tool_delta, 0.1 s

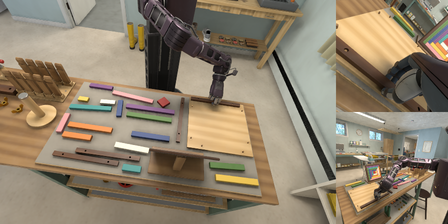R 299 629 540, 0 100 0, -12 0 -99, 13, tips 13 25 104, 20 50 105, 5 50 105, -8 35 47, -19 35 43. Base. Camera 665, 7 81 59, 100 -9 0

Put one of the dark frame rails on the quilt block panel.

R500500500500500500504t500497500i500503500m500503500r500500500l500500500 B500500500
